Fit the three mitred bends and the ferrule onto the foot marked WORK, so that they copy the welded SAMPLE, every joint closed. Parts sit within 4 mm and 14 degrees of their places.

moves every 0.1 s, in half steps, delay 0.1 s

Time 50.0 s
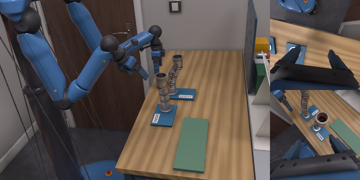C530 R489648544543583535569495428094e406653517 L516687632500600500522500598094e440651623

hold
hold
hold
R500500500
hold
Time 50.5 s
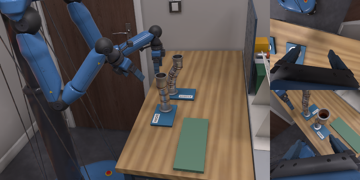C530 R486648543544583536569494428094e402653516 L516688632500600500522500598094e440651623

hold
hold
hold
hold
hold
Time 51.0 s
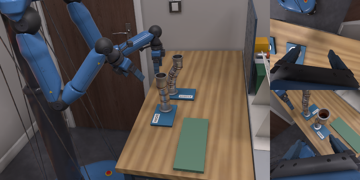C530 R486648543544583536569494428094e402653516 L516688632500600500522500598094e440651623

hold
hold
hold
hold
hold
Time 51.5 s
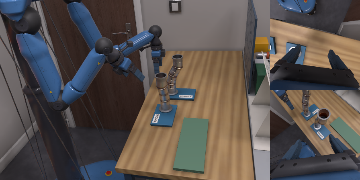C530 R486648543544583536569494428094e402653516 L516688632500600500522500598094e440651623

done
